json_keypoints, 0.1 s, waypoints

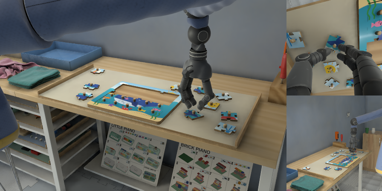R 734 -376 58, 0 0 -100, 7 100 0, 18, tips 0 -21 176, 15 20 178, -15 19 178. Camera -133 -891 570, 67 60 -43, 65 -76 -4
{"arm": {"points": [734.3, -376.5, 178.4, 732.8, -395.0, 58.4, 735.6, -357.2, 58.5], "thumb": [0.0, -20.9, 176.3], "index": [15.2, 19.7, 178.2], "middle": [-15.2, 19.4, 177.9]}}

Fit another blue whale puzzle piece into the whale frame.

{"arm": {"points": [734.0, -376.3, 176.7, 732.9, -394.4, 56.7, 735.1, -357.6, 56.8], "thumb": [0.0, -18.9, 176.3], "index": [15.2, 17.2, 178.2], "middle": [-15.2, 17.4, 177.8]}}
